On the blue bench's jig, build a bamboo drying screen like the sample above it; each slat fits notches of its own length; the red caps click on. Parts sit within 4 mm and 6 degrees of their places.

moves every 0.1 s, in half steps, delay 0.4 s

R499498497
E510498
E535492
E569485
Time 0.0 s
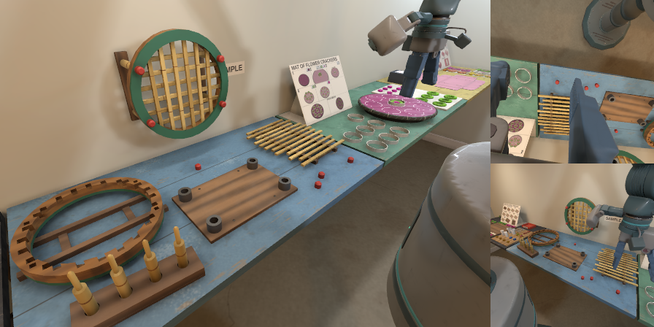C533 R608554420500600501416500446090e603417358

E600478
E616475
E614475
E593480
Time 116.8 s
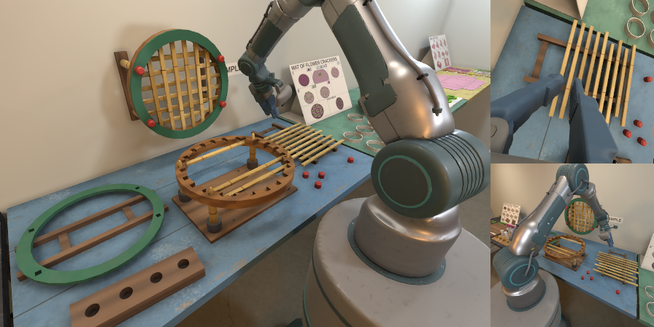C533 R530598495537587532567499426018e540490402

hold
hold
R498498496
hold
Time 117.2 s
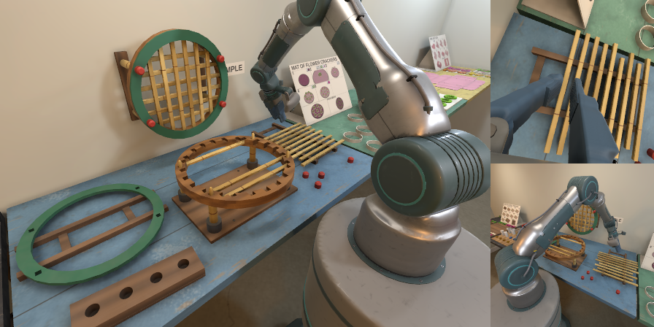C533 R538608506537587533568500426018e543498411

hold
hold
R497496494
hold
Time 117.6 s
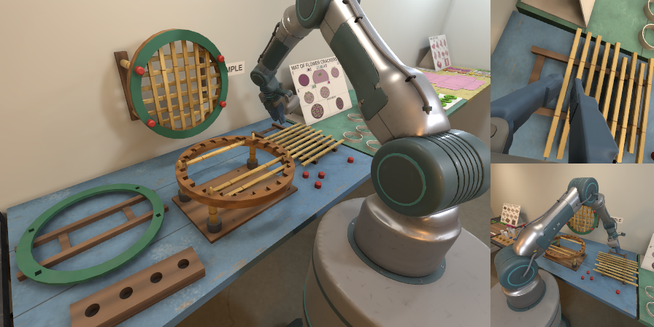C533 R538610506537587534568500427018e543499411

hold
R499498499
hold
hold
R504508501
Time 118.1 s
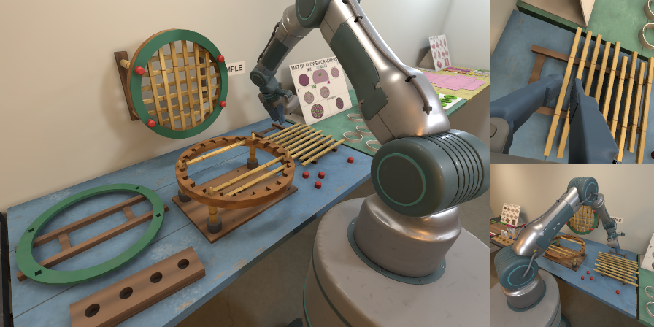C533 R537609506537587534568500427018e543499411

R510522507
R509538508
R506546505
R503542500
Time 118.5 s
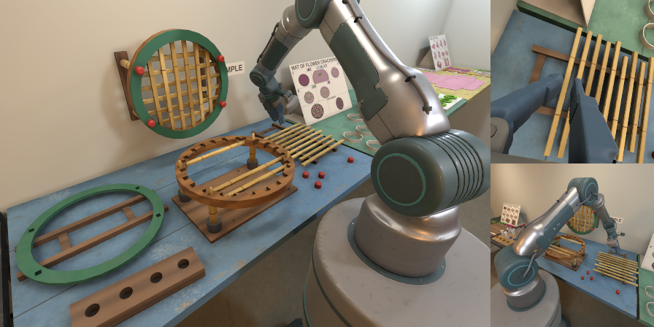C533 R537610506537587534568500427018e543499411

R501526499
R497514500
R493510505
R493512505
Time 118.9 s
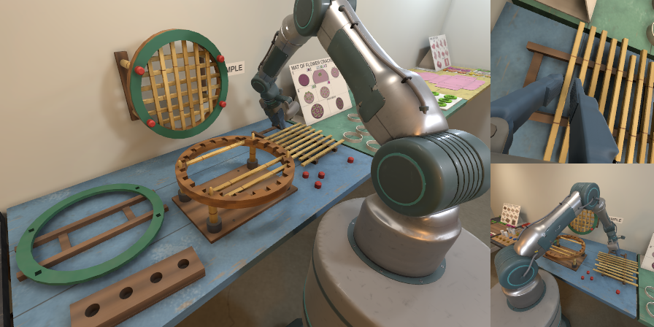C533 R539618508537587534568500427018e543504415

R497516500
R500510497
hold
hold
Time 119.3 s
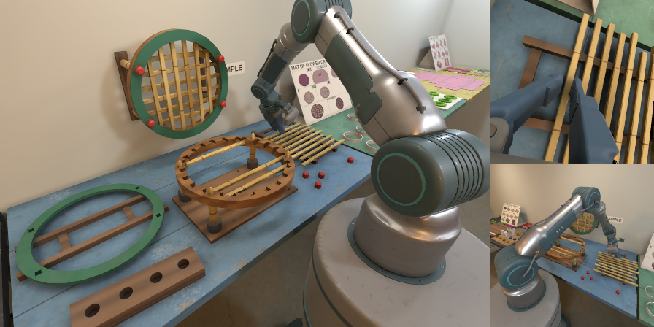C533 R538622509537587534568500427018e542507417

R501496499500500500482
hold
hold
hold
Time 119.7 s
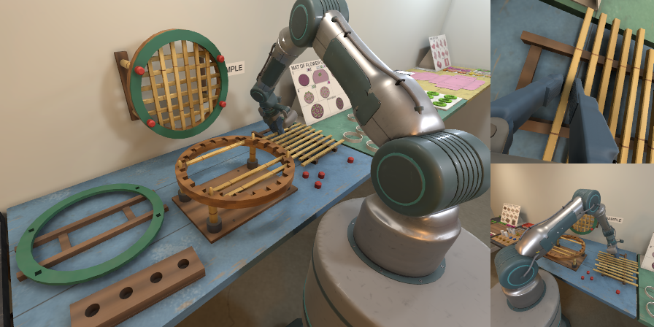C533 R538625509537587534568500427018e541509418

hold
hold
R499484499
R497470497
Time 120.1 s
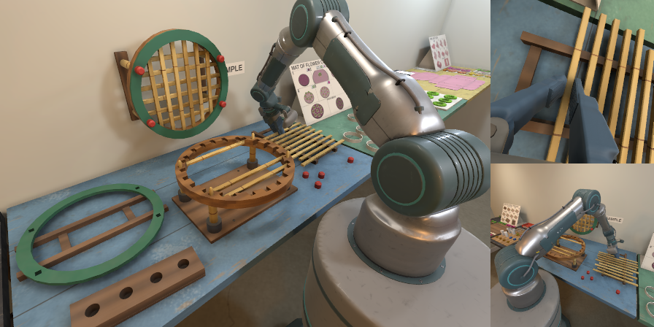C533 R538625509537587534568500427012e542509418

R498448493
R497432486
R487416467
R478408444
R470410423499502499500
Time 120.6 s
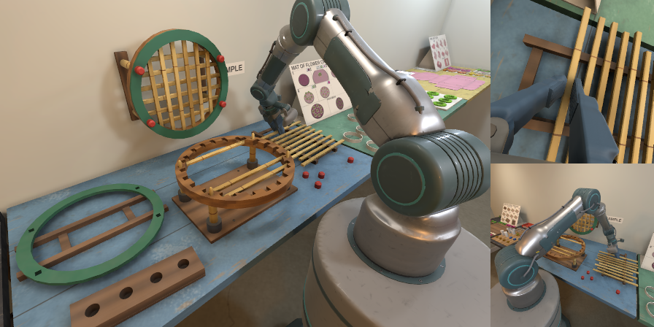C533 R538623509537587534568500427012e542508417

R465424408
R460440398499502499500
R460450393499502499500
R459458390499504499500
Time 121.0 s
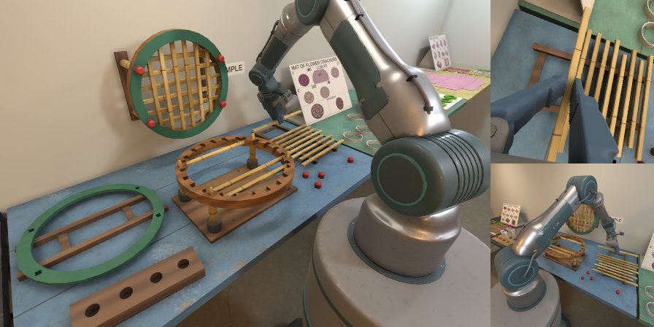C533 R536606503536587534568500427012e542495408

R456464387
R455472385496502499500
R456478384496502499500
R457484386
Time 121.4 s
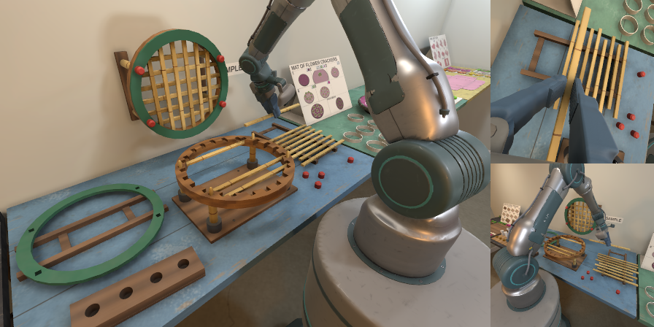C533 R527592482537586534567500426012e541481392

R456486384499504499500
R455492382
R455496384
R456500385497502500500
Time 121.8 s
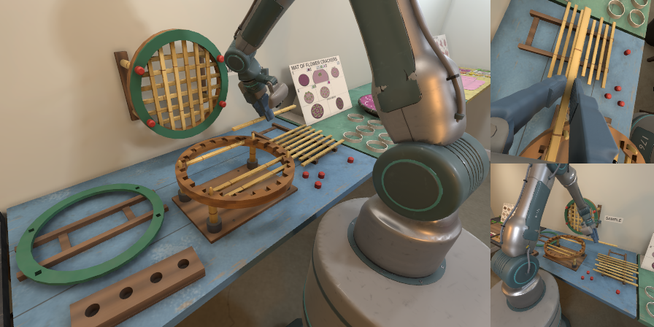C533 R518586458538586533566499425012e539472377

R456504385
R456512386497502500500
R459520391497504500500
R468528412
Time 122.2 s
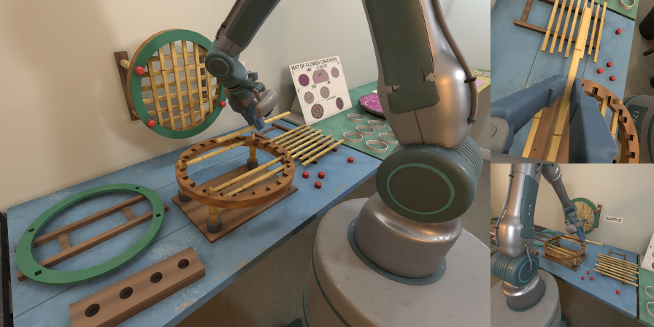C533 R510584436539586532565499424012e538467364

R478534437
R489534467497500500500
R496526489
R503514497
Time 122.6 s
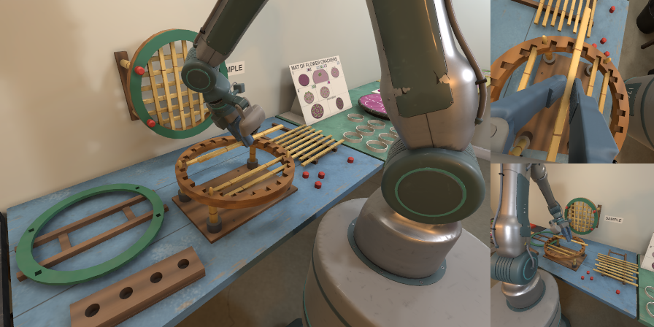C533 R500586412540586532564498424012e534466355

hold
hold
hold
hold
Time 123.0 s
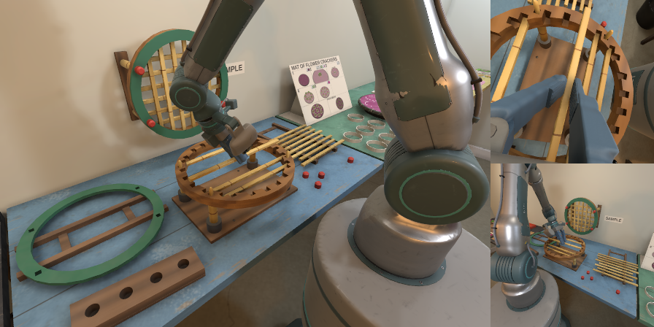C533 R496594401540586530564497423012e529468354

hold
R503498503
hold
R504498501
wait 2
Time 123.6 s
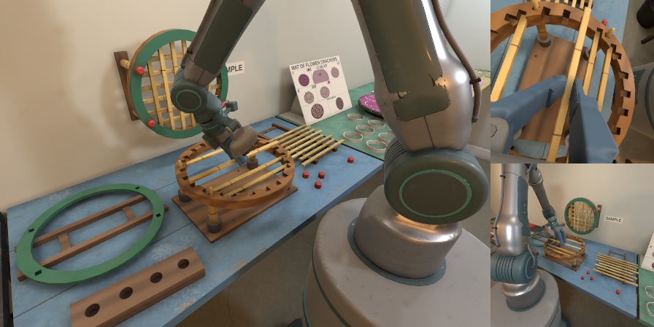C533 R496594400540587530564497423012e528468354

hold
R503506500497500497500
R504512498494500498500
R503512500496500499500
R503508500
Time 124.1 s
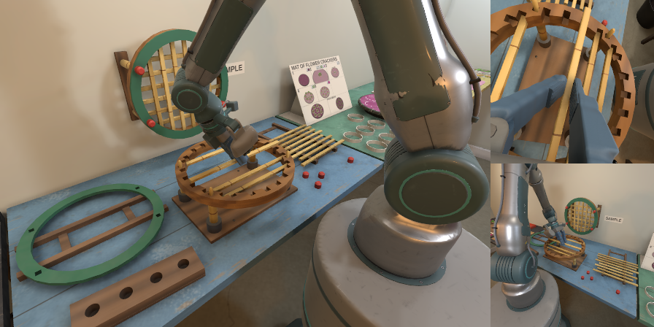C533 R496594401540586530564497423012e528468354

R504508498
R504510498500500500500
R503510500
R503512500
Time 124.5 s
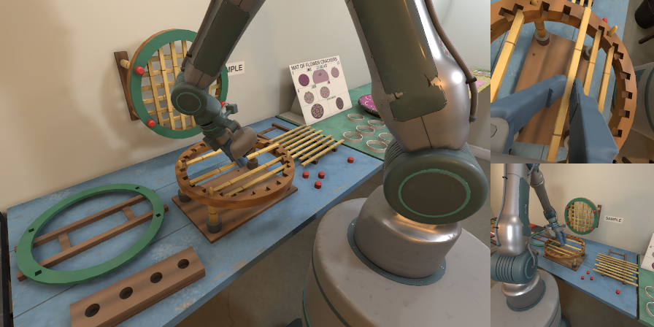C533 R496597401542587528564494423012e527469356

R503514500
R503512500
R503506500
hold
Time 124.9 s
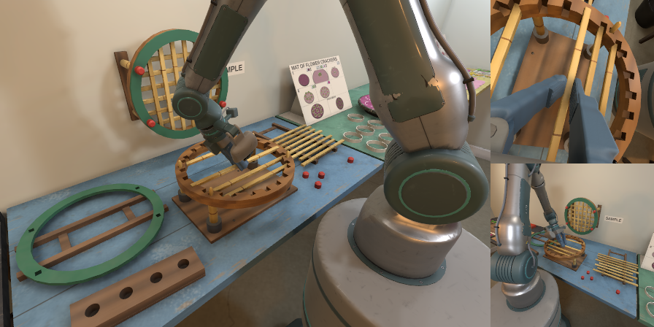C533 R497599401542587527564494423012e525471357

hold
hold
R501498498500500500510
R501498498500500500503
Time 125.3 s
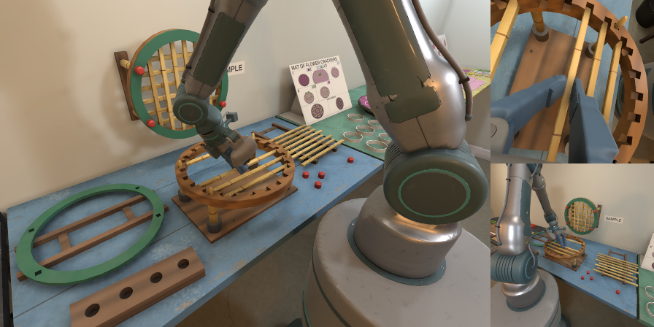C533 R496602401542587527564494423012e523472358

R503496500
R504492498
R505484497
R503472497
R503454503
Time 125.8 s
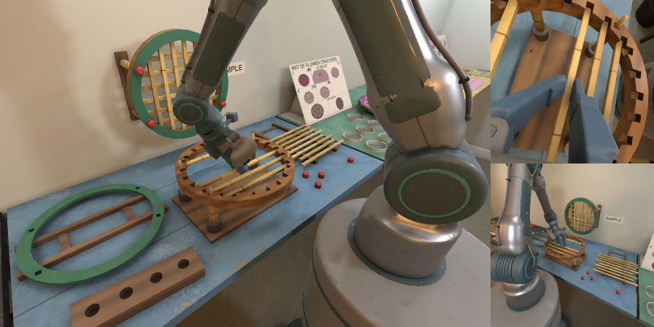C533 R496602401542587527564494423012e523472358

R506438508
R516432527
R529436558
R544452587
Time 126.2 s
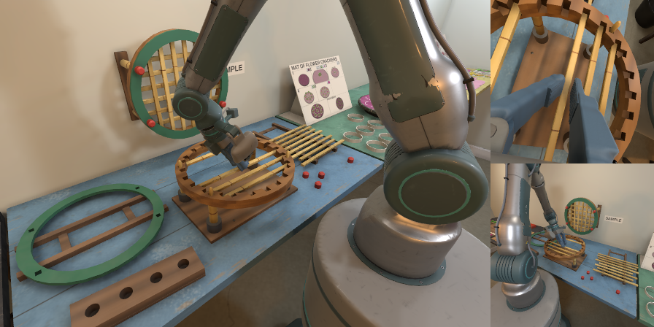C533 R497599400542587527564494423015e525470356

R550472603501498501500
R554486609504498501503
R555498610504498501500
R554506611503496500500
